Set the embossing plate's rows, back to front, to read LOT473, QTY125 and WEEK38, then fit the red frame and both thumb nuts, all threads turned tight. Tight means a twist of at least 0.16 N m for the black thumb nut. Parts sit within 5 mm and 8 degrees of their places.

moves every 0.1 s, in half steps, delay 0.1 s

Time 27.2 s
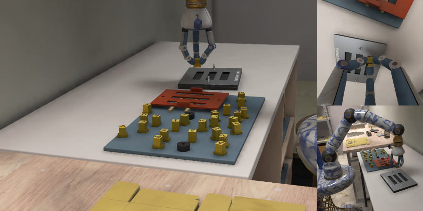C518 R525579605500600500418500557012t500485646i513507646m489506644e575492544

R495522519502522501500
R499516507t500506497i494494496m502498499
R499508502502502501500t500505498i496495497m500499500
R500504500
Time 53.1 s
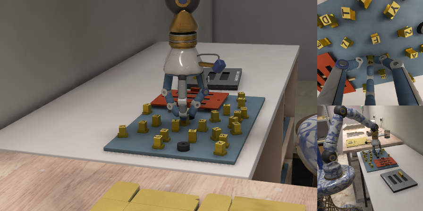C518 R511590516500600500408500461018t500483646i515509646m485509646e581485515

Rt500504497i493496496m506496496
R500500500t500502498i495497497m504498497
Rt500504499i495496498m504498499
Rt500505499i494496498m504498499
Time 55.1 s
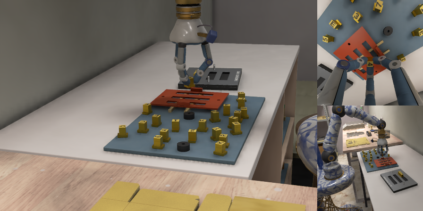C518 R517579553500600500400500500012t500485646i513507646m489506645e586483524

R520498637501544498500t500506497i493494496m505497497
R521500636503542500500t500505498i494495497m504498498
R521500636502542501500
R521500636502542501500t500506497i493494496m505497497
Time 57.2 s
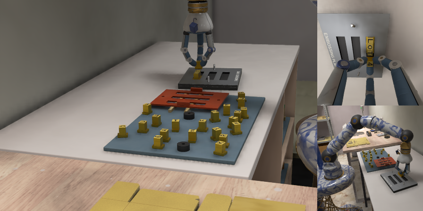C518 R528585622501600496427503568012t500485646i513507646m489506645e569502556

R500520497
R500518497
R500514497
R500512497
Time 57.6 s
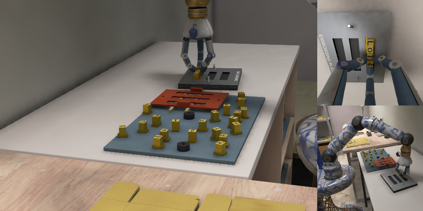C518 R528590621501600495427504568012t500485646i513507646m489506645e568504557

hold
Rt500506497i494494496m504497498
Rt500507497i493493496m505497498
Rt500505497i495494497m503498498
Rt500504498i497496498m502499499
Rt500501499i499499499m501500499
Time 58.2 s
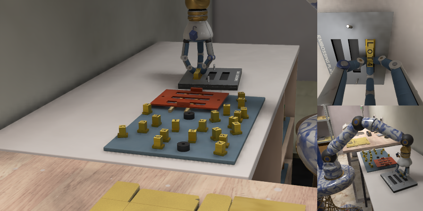C518 R528591621501600495427504568012t500485646i513507646m489506645e568504557

Rt500499500i501500500m499500500
Ri501500500m499500500
R500500500t500498500i501501500m498501500
Rt500498500i502501500m498501500
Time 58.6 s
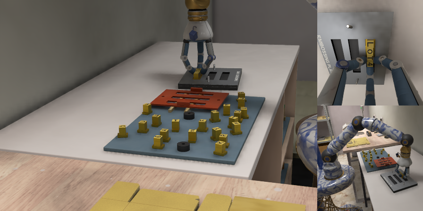C518 R528591621501600495427504568015t500484646i514508646m488507645e568504557

Rt500497500i503501500m497501500
Rm497502500
R500498500t500498500i502501500m497502501
R500490500m497502501
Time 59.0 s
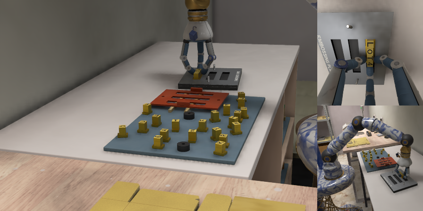C518 R528591621501600495427504568020t500481646i516509646m485508645e568504557

R500478500500498500500
R501460496500494500500t500499501i501501501
R502446488500488500500
R501454473500474500500
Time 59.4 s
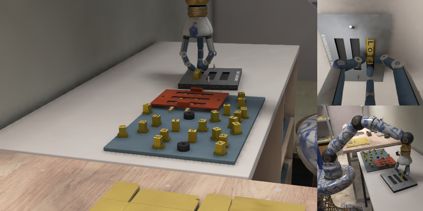C518 R528587621501600495426504567024t500480646i517510646m483510646e569503557

R501474457500456500500
R500490440500440500500
R500494430502428501500m499501501
R501498423502422501500
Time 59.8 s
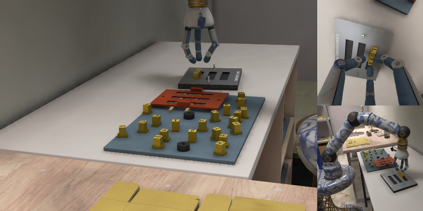C518 R528580613502600496410503543025t500479647i518511647m483510646e573496551

R502500422500420500500
R500500420500420500500
R500498420500420500500
R502498422500420500500
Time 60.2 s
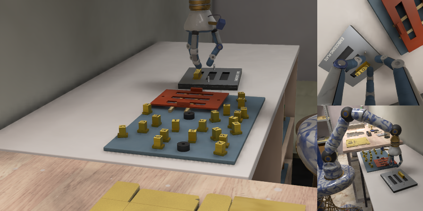C518 R528580597502600498401502488026t500479647i518511647m482511647e580489543

R502498422500420500500
R502500422500420500500
R502500422498418499500
R502500422498418499500
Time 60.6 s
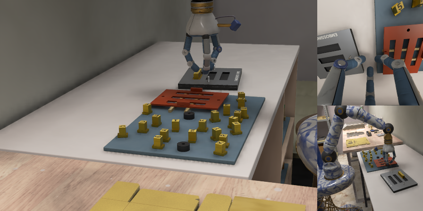C518 R528580580502600501424502436026t500479647i518511647m482511647e587483537

R502498422500420500500
R502498422499420502500
R502500422497420500500
R501500423497420500500
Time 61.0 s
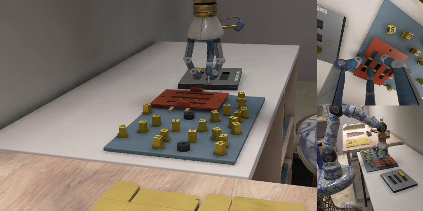C518 R529580564502600502472502404026t500479647i518511647m482511647e593480533

R501500423497420500500
R502500422500418500500
R502500422500420500500
R500498420497420500500
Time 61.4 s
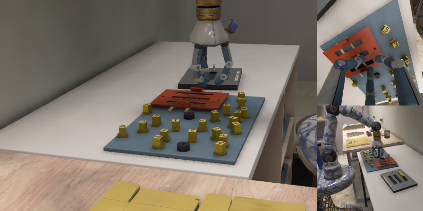C518 R529580548501600502529502404026t500479647i518511647m482511647e597478529

R501498423497420500500
R502500424498422499500
R502500424498424499500
R502504434497432500500
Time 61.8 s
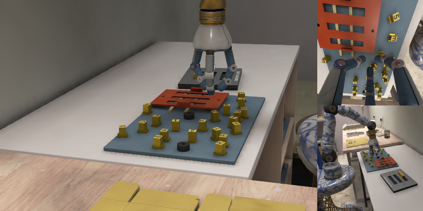C518 R529580532500600501577501436026t500479647i518511647m482511647e600478526

R502510447497442500500
R502518463498460499500
R501522477498478499500
R499520492
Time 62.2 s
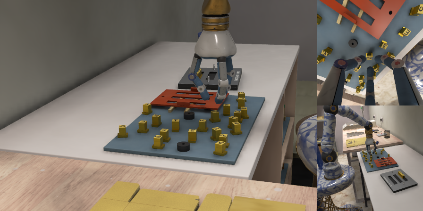C518 R529582520500600501596500473026t500479647i518511647m482511647e599478525

R500512497499498502500
hold
hold
hold
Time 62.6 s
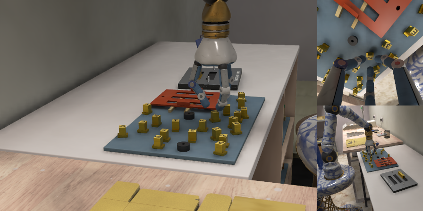C518 R529585519500600500597500477026t500479647i518511647m482511647e597478525

hold
hold
R499516504t500506500i495497500m505497500
R498532506e480506496
R499532504t500506500i495497500m505497500
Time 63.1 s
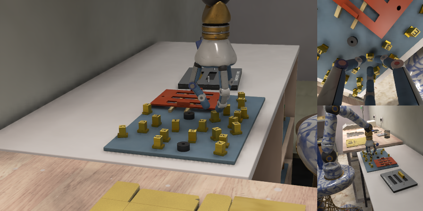C518 R529587519500600500597500477022t500482647i516510647m483510647e597478525

R500522500t500503499i496497498m504498498
R502512501t500506497i492495496m507496496
Rt500509496i489493494m510494494
hold
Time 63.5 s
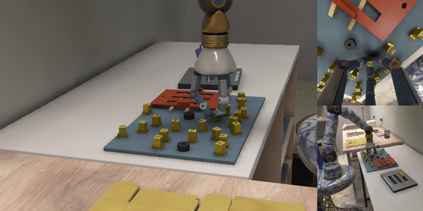C518 R529591520500600500597500477013t500485646i513508646m488507646e594479524

Rt500508496
hold
Rm508495496
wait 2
R500492500
R502480501
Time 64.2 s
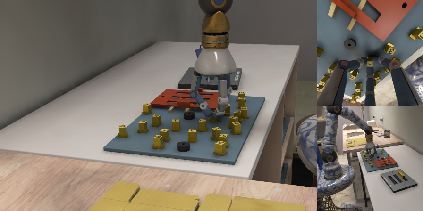C518 R529591520500600500597500477012t500486646i512508646m488507645e594479524

R500458503501502498500t500507497i493493496m506496497
R498442509500508500500t500505498i494494497m505497498
R499448523500522500500
R500464538500538500500t500507497i493494496m506497497
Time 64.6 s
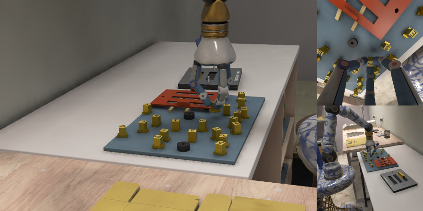C518 R529584520500600500597500474013t500485646i513508646m488507646e598478524

R500482557500556500500t500508496i492493495m507496496
R499494571500570500500t500509496i490492494m508495496
R500500580500578500500
R498500581501580498500
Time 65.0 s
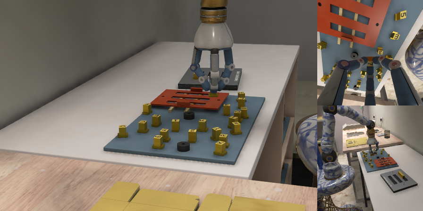C518 R529579531500600500580500441012t500486646i513507646m489507646e600477526

R498498581501582498500i491492494
R501500581500582500500
R501500581500580500500
R500500582500580500500
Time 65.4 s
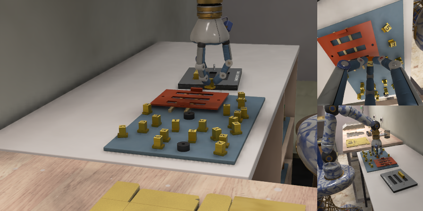C518 R529579548500600500534500406012t500486646i513507646m489506646e598478529

R498500581503582500500
R498500581503582500500
R500500580500580500500
R500500582500580500500
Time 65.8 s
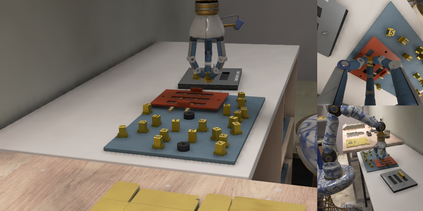C518 R529579565500600500476500403012t500485646i513507646m489506646e594480533

R500500582503580500500
R498498581503582500500
R500498582502582501500
R500500582500580500500
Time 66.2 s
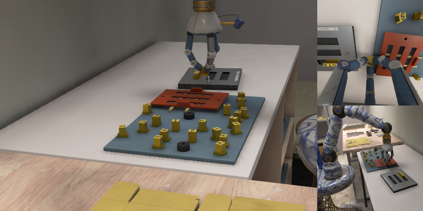C518 R529579582501600500427501432012t500485646i513507646m489506646e588483538

R501500581500582500500e463526524
R498500581502582501500
R498500581502582501500
R500500582502582501500
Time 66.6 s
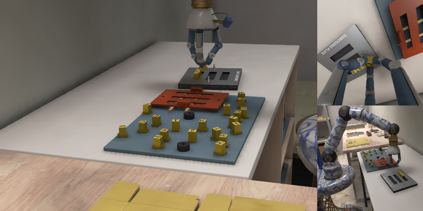C518 R529579599500600500401500484012t500485646i513507646m489506646e581488543

R501500581500580500500
R501500578500578500500
R500504570502570501500
R500508560503560500500
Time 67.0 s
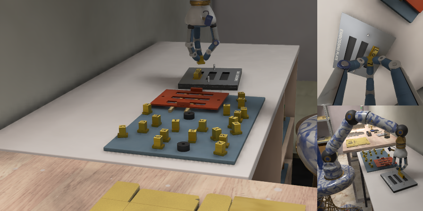C518 R529578616500600499409501540012t500485646i513507646m489506646e574496551

R501516540503540500500
R499522523500522500500
R500518510502510501500
R500510503
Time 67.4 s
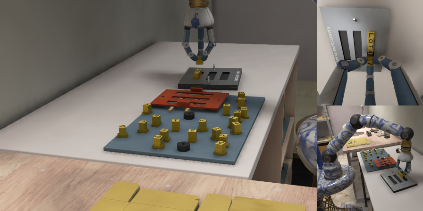C518 R529582625501600500426501567012t500485646i513507646m489506646e570502557

R501504498i492491494m506495496
hold
hold
hold
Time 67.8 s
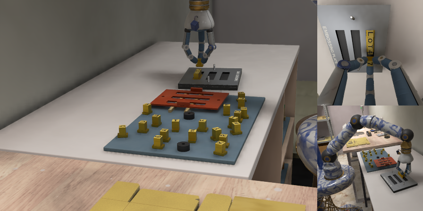C518 R529583625500600501427500568012t500485646i513507646m489506646e570502557

hold
R500508503492500501500
R501518506483500502500
R501524506486500501500
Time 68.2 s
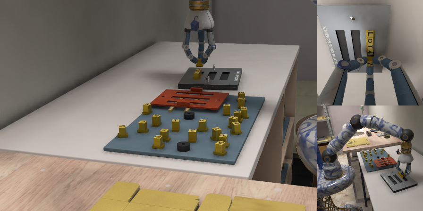C518 R529583625500600499427501568012t500485646i513507646m489506645e570503558

R499522502
R500518497
R501518498
R500516500
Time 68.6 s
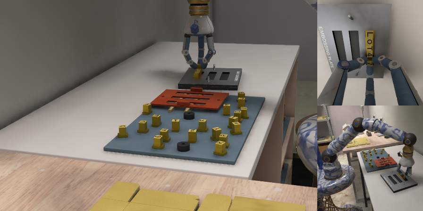C518 R529588625499600493427505568012t500485646i513507646m489506645e569506562

R500512500
R500506500t500510495i492492495m506496497
hold
hold
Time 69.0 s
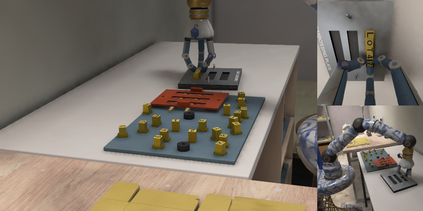C518 R529591625499600493427504568012t500486646i513507646m489506645e569507562

Rt500505498i496496498m502498499
Rt500499500i500499500m500499500
Ri501500500m499500500
Rt500498500i501501500m498501500
Rt500498500i502501500
Rt500497500i502501500m497502500
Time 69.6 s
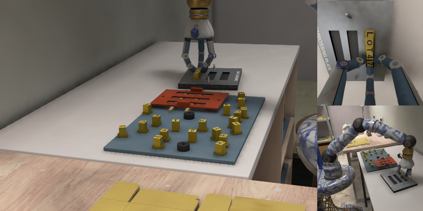C518 R529591625499600493427504568016t500483647i515508646m488507645e569507562

Rt500497500i503502500m497502500
Rm497502501
Rm497502501
Rt500499500
R500494500
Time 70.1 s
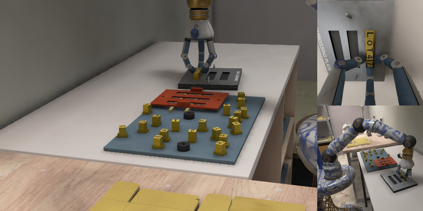C518 R529591625499600493427504568023t500480647i518510646m484509646e569507562

R500486500m498501500
R501470496500498500500i500501500
R502450488500494500500
R504448467500484500500
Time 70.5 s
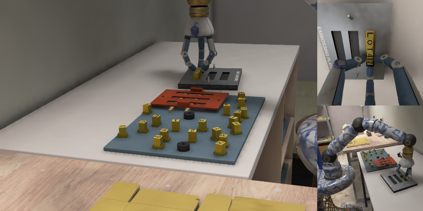C518 R529588625499600493426505568025t500479647i518510646m482510646e569506562

R505464437501470498500
R507482405501456498500e523444431
R509492381503444500500e534438420
R512496368502436501500e548436418
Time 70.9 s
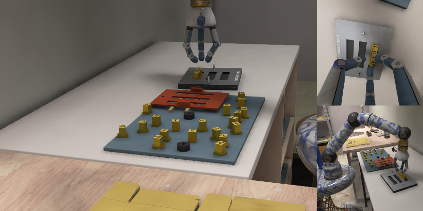C518 R530580613501600494415504552026t500479647i518511646m482510646e573497552

R513498364502432501500
R514498362503432500500
R513498361503432500500
R513498361500432500500
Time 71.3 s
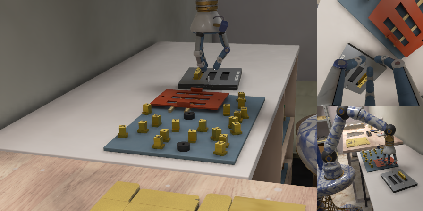C518 R532580585502600497400502507026t500479647i518511646m482510646e585484536

R513498361500432500500
R514498362499432502500
R513498361499432502500
R511502372499438502500
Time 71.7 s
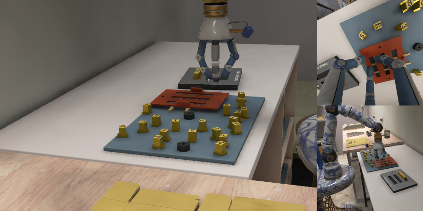C518 R535580557502600500409501459026t500479647i518511646m482510646e599478527

R510506390499446502500
R507512415499458502500
R505520447499474502500
R503522471497488500500
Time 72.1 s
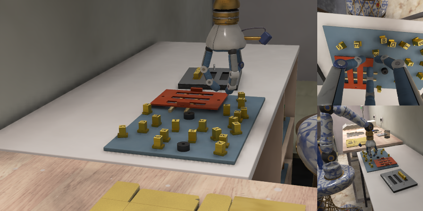C518 R537581534500600501431501428026t500479647i518511646m482510646e606476523

R500516490497496500500
R500508500
R500504500500500500500
hold
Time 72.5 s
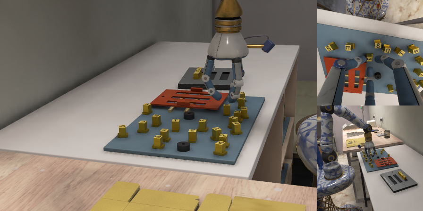C518 R537585530500600500436500424026t500479647i518511646m482510646e604476523

R500500500
hold
hold
hold
R497516503500498500500t500505500i496497500m504498500
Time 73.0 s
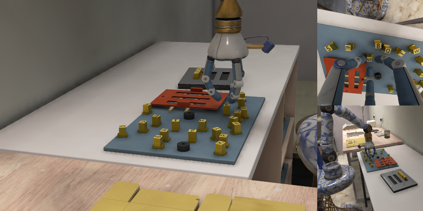C518 R537585530500600500436500424026t500479647i518511646m482510646e604476523

R498532506
R499534504t500505500
R499522502t500503500i497498500m504498500
R500512500t500502499i497498499m502499499
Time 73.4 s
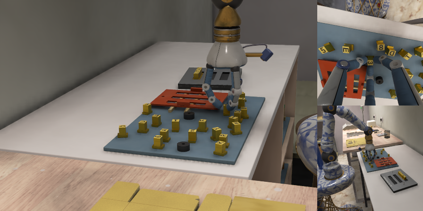C518 R537590531500600500436500423017t500484647i514508647m485508646e601477523

R500504500t500505497i493496496m506497497
Rt500508496i489494494m509495495
hold
Rt500506497i493494496m505497497
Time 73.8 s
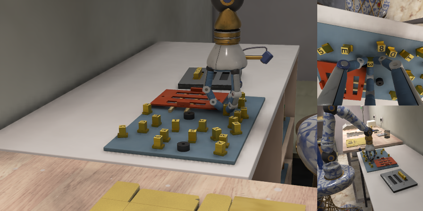C518 R537591531500600500436500423012t500486646i512508646m488507645e600477523

Rt500504498i495495497m503498498
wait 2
R500492500
R500480500
R500460503
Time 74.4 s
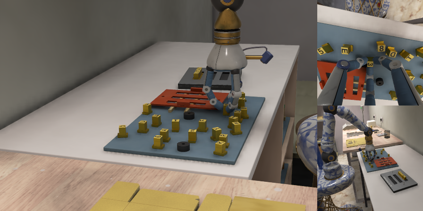C518 R537591531500600500436500423013t500485646i513508646m488506645e600477523

R498444512500504500500
R498446532500514500500
R496460556500526500500t500505498i494494496m505498498
R491478583500540500500t500506497i493493495m506498497
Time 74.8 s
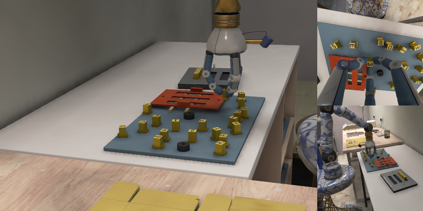C518 R537581534500600500433500426013t500485646i513508646m488506645e605476524

R491492606501552498500t500507497i492492495m507497497
R490500623501558498500
R489502630500562500500
R491502632502564501500
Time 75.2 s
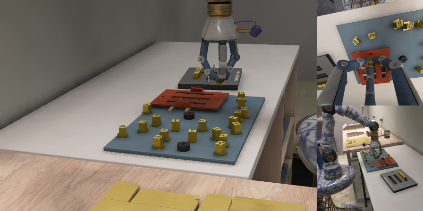C518 R535578554500600500412500452012t500485646i513507646m489506645e601477527

R491500632503564500500
R491500632503562500500
R489500633502562501500e436536541
R488502632502562501500e435542548
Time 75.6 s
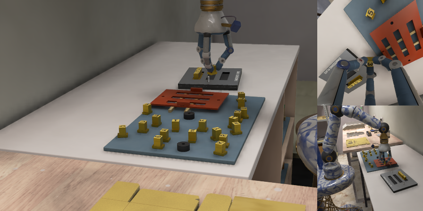C518 R533578581501600500400501496012t500485646i513507646m489506645e590482535

R489500630502562501500e439548556
R490500629502562501500
R490502623502560501500
R491506609502552501500
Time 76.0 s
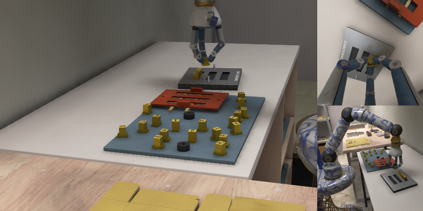C518 R531578609500600499408501540012t500485646i513507646m489506645e577492546

R492512589502542501500
R495516557502528501500
R496520533502516501500
R498516512
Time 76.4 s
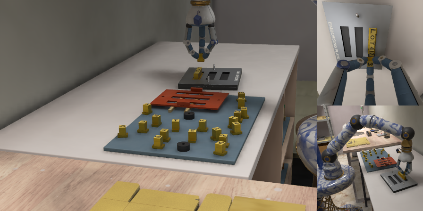C518 R530580627500600499425501566012t500485646i513507646m489506645e570503559

R500510503t500505498i495494497m502499499
hold
hold
Rm502498499
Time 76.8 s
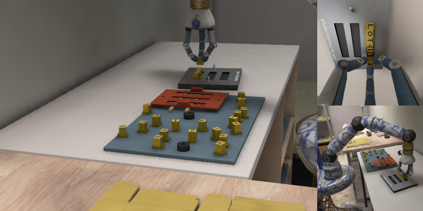C518 R530583629500600500427500568013t500485646i513507646m489507645e570504560

hold
R500500500
hold
hold
R502510504496502499500
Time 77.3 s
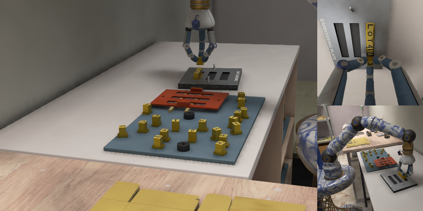C518 R530583629500600500426500568013t500485646i513507646m488506645e570504560

R501520508493504499500
R501526506
R500522500
R501518496499500502500
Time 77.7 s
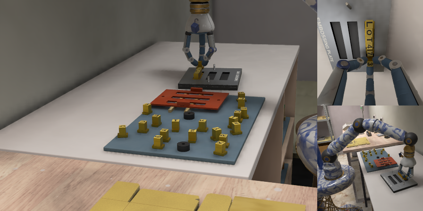C518 R530587630500600497428502569013t500485646i513507646m488506645e569507563

R500516497
R500516497
R500512497
hold
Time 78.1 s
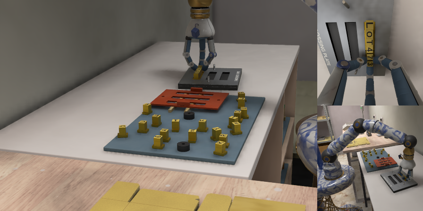C518 R530591629500600496428502569013t500485646i513507646m488506645e568508563

R500502500
Rt500506497i494494496m503498498
Rt500507497i493493496m504497498
Rt500506498i494494497
Rt500502499i498498499m501499499
Rt500499500i501500500m499500500
Rt500498500i501501500m498501500
Rt500498500i502501500m498501500
Rt500497500i502501500m497502500
Rt500497500i503501500
